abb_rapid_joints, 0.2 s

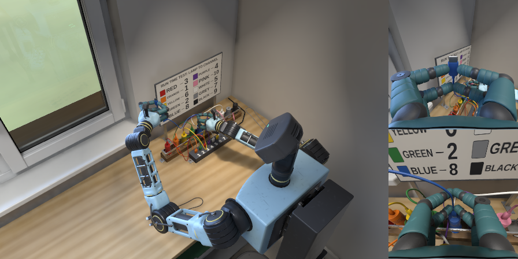R joints 23 23 -24 94 -2 -36 126, 684 -201 142, 96 9 -25, 8 -99 -6, 0, tips 19 -5 131, 19 5 131, -19 8 131, -19 -8 131. L joints 50 14 -8 95 72 -62 62, 624 78 435, 57 -82 0, -82 -57 0, 10, tips 19 13 108, 19 -13 108, -19 -6 109, -19 7 109. Torso joints 677. Base. Camera -267 610 1294, 55 -45 -70, -64 -77 -2
T_ROB_R: MoveAbsJ [22.9,23.4,-24.1,94.4,-2.3,-35.8,126.5], vmax, fine, tool0;
T_ROB_R: g_MoveTo 0.0;
T_ROB_R: Set_thumb [18.5,-5.2,130.8];
T_ROB_R: Set_index [18.6,5.4,131.1];
T_ROB_R: Set_middle [-18.6,8.3,131.4];
T_ROB_R: Set_ring [-18.6,-8.0,131.3];
T_ROB_L: MoveAbsJ [49.6,13.9,-7.9,94.8,72.3,-62.1,62.4], vmax, fine, tool0;
T_ROB_L: g_MoveTo 10.3;
T_ROB_L: Set_thumb [18.6,13.1,108.3];
T_ROB_L: Set_index [18.6,-13.4,108.3];
T_ROB_L: Set_middle [-18.6,-5.8,109.2];
T_ROB_L: Set_ring [-18.6,6.6,109.3];
Set_torso [677.0];
Set_base [0.0,0.0,0.0];

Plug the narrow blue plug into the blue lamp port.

T_ROB_R: MoveAbsJ [22.5,22.8,-24.2,92.8,-3.0,-34.7,126.6], vmax, fine, tool0;
T_ROB_R: Set_thumb [18.5,5.7,125.8];
T_ROB_R: Set_index [18.6,-11.4,122.2];
T_ROB_R: Set_middle [-18.6,-8.8,123.2];
T_ROB_R: Set_ring [-18.6,8.9,123.2];
T_ROB_L: MoveAbsJ [49.9,13.8,-8.0,94.3,72.4,-62.0,62.2], vmax, fine, tool0;
T_ROB_L: g_MoveTo 0.0;
T_ROB_L: Set_thumb [18.6,12.2,107.9];
T_ROB_L: Set_index [18.6,-11.5,106.9];
T_ROB_L: Set_middle [-18.6,-1.2,106.7];
T_ROB_L: Set_ring [-18.6,1.8,106.1];
